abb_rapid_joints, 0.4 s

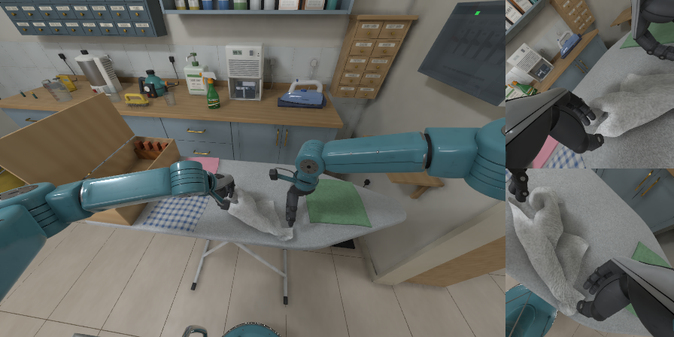R joints 103 22 -116 95 96 -66 75, 424 -80 925, -61 6 -79, 79 -7 -61, 24, tips 15 28 124, 21 67 126, 4 67 125. L joints 67 44 -77 121 36 -75 63, 469 131 938, 0 0 -100, -97 24 0, 28, tips 15 -25 124, 21 -69 125, 4 -68 125. Torso joints 334. Base. Head 6 43. Camera 141 8 1396, 73 7 -68, 10 -99 0
T_ROB_R: MoveAbsJ [102.6,22.1,-116.1,94.8,95.6,-66.1,75.3], vmax, fine, tool0;
T_ROB_R: g_MoveTo 23.8;
T_ROB_R: Set_thumb [15.3,28.4,123.7];
T_ROB_R: Set_index [21.1,67.1,125.7];
T_ROB_R: Set_middle [4.0,67.4,124.9];
T_ROB_L: MoveAbsJ [67.3,44.1,-77.2,120.7,36.3,-75.5,63.1], vmax, fine, tool0;
T_ROB_L: g_MoveTo 28.2;
T_ROB_L: Set_thumb [15.2,-25.1,124.2];
T_ROB_L: Set_index [20.9,-68.6,125.3];
T_ROB_L: Set_middle [3.9,-68.1,125.2];
Set_torso [334.4];
Set_base [0.0,0.0,0.0];
Set_head [5.8,43.1];

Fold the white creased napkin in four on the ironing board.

T_ROB_R: MoveAbsJ [101.0,21.6,-116.7,94.5,93.9,-64.9,76.2], vmax, fine, tool0;
T_ROB_R: g_MoveTo 26.5;
T_ROB_R: Set_thumb [15.3,26.6,123.9];
T_ROB_R: Set_index [21.1,67.8,125.5];
T_ROB_R: Set_middle [3.9,67.3,125.0];
T_ROB_L: MoveAbsJ [65.3,43.8,-78.0,119.4,33.8,-73.6,63.3], vmax, fine, tool0;
T_ROB_L: g_MoveTo 28.0;
T_ROB_L: Set_thumb [15.1,-24.4,124.3];
T_ROB_L: Set_index [21.0,-69.1,125.3];
T_ROB_L: Set_middle [3.8,-68.4,124.7];
